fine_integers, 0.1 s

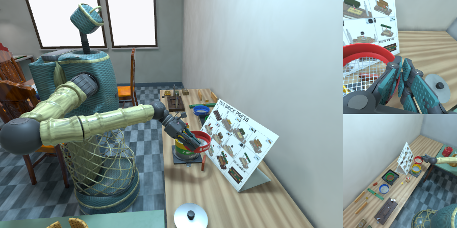R 708 -528 186, 75 -35 -56, -41 -91 1, 5. Camera 633 -1196 689, -4 89 -46, 100 4 -1
70788,-52802,18632,25529,-5467,13456,525

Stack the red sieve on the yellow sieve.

68909,-48108,18457,25853,-4843,13623,0
